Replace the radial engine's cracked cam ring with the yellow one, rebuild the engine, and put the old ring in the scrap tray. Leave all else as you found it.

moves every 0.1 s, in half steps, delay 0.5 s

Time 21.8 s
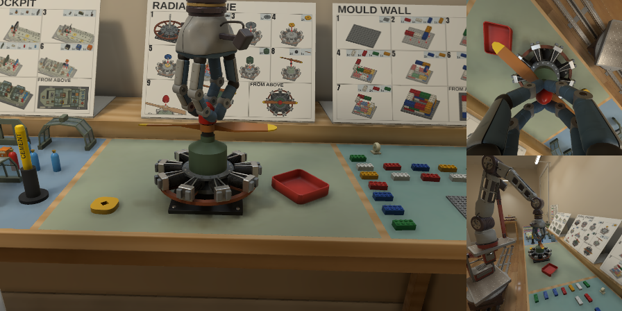C524 R489550405500600500431500427000t519494644i518506644m482506644r482494644e455426342

R502502500500606500500t500496501m500506502r500492502
R500500500500608500500t500500499i500502500m500501500r500498500
R500500500500610502500i500499500r500501500
R500500500500610502500t500501500
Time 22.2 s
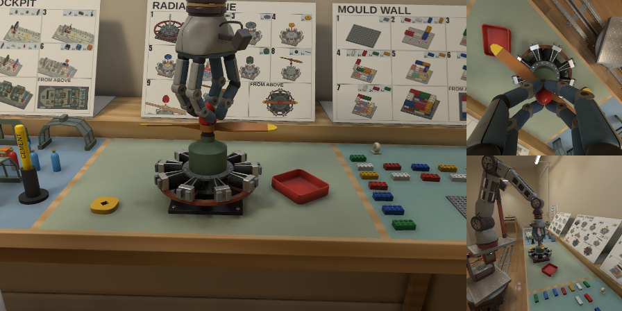C524 R489550405500600500425500434006t519488645i518510645m482511645r482490645e455426342

R500500500498608500500
R500500500498608500500
R500500500500610500500
R500500500500610500500
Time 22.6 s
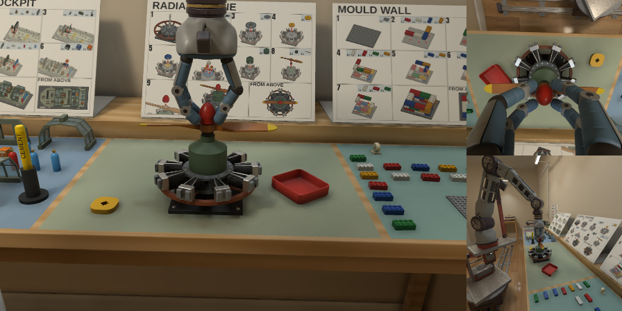C524 R489550405500600500400500505019t518483647i518518647m482518647r482481647e455427342

R500500500500608500500
R500500500500608502500
R500500500502610502500
R500500500500610500500
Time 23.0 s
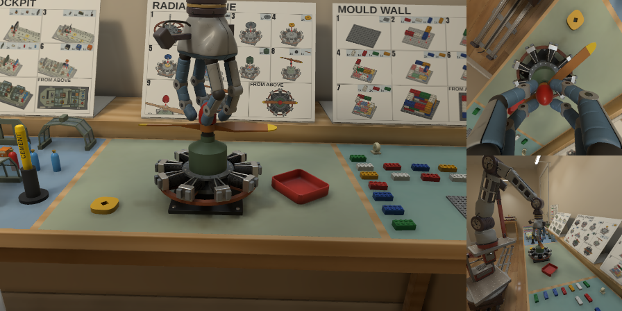C524 R489550405500600500435500576018t518483647i518517647m482517647r482483647e455427342

R500500500500608500500
R500500500500608500500
R500500500500608500500
R500500500500608500500
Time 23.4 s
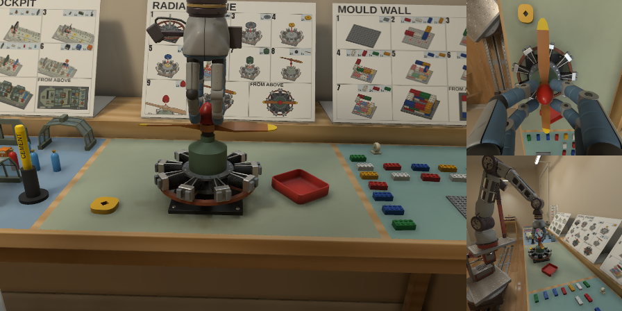C524 R489550405500600500511500599018t518483647i518517647m482517647r482483647e455427342

R500500500500610500500
R500500500500610500500
R500500500500608500500
R500500500500608502500
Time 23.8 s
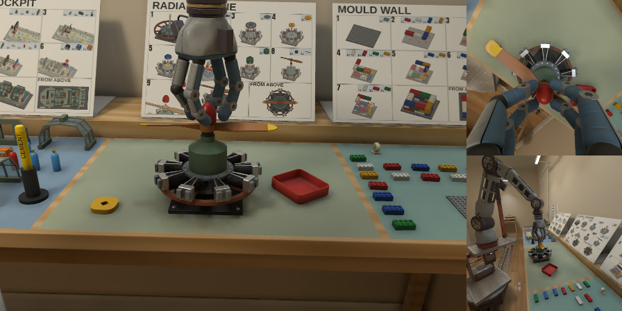C524 R489550405500600500580500560018t518483647i518517647m482517647r482483647e455427342

R500500500500610502500
R500500500500610500500
R500500500500608500500
R500500500500608500500
